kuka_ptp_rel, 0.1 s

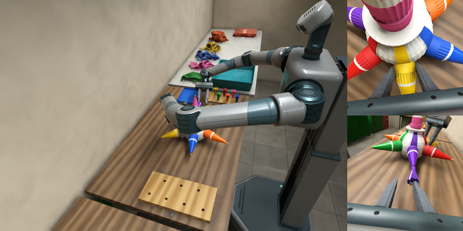R joints 56 54 -78 69 -38 75 -107, 582 -294 66, -14 87 -47, 99 15 0, 44. L joints 84 22 -104 79 -77 71 -87, 631 72 66, -19 -17 -97, -64 77 -1, 55. Torso joints 752. Base. Camera 285 1012 930, 31 -75 -59, -94 -34 -5

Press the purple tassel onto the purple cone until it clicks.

R: PTP_REL {A1 -0.10, A2 -0.04, A3 0.00, A4 0.79, A5 -0.17, A6 -0.70, A7 0.44}
L: GRIP(49.2)
